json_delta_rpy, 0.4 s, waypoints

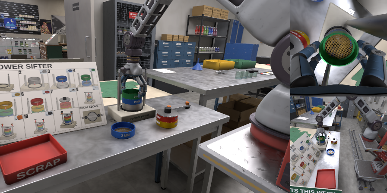R 871 66 124, 0 0 -100, 88 47 0, 92, tips 18 -54 147, 18 54 147, -18 54 146, -18 -53 146. Base. Camera 115 541 382, 77 -57 -29, -58 -81 6

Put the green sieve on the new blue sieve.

{"arm": {"position": {"x": 0.1, "y": 0.0, "z": 3.5}, "grip": 0.57, "thumb": {"thumb_x": 0.0, "thumb_y": 13.2, "thumb_z": 1.1}, "index": {"index_x": 0.0, "index_y": -25.2, "index_z": -0.9}, "middle": {"middle_x": 0.0, "middle_y": -25.4, "middle_z": -0.3}, "ring": {"ring_x": 0.0, "ring_y": 27.4, "ring_z": -0.9}}, "base": {"forward": 0.0, "left": -0.2, "turn_left": 0.0}}
